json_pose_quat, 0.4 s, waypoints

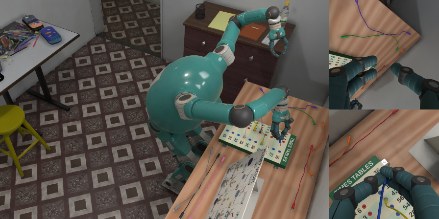R 534 -102 965, 30 -26 -92, -63 -78 1, 0, tips 0 -6 144, 12 2 144, -12 12 147. L 368 400 1079, 45 -21 -86, 80 54 28, 21, tips 0 19 145, 12 -19 147, -12 -18 146. Base. Camera 514 -1257 2193, -33 61 -72, 88 48 0
{"right": {"position": [0.534, -0.102, 0.965], "rotation": [0.075, 0.924, -0.324, 0.191], "gripper": 0.000, "thumb": [0.000, -0.006, 0.144], "index": [0.012, 0.002, 0.144], "middle": [-0.012, 0.012, 0.147]}, "left": {"position": [0.368, 0.400, 1.079], "rotation": [0.259, 0.481, 0.837, 0.021], "gripper": 0.021, "thumb": [0.000, 0.019, 0.145], "index": [0.012, -0.019, 0.147], "middle": [-0.012, -0.018, 0.146]}, "base": [0.000, 0.000, 0.000]}

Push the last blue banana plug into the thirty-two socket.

{"right": {"position": [0.535, -0.101, 0.963], "rotation": [0.077, 0.922, -0.325, 0.194], "thumb": [0.000, 0.000, 0.141], "index": [0.012, 0.000, 0.143], "middle": [-0.012, 0.001, 0.143]}, "left": {"position": [0.370, 0.401, 1.077], "rotation": [0.258, 0.486, 0.835, 0.021], "thumb": [0.000, 0.020, 0.145], "middle": [-0.012, -0.019, 0.146]}, "base": [-0.046, 0.000, 0.000]}
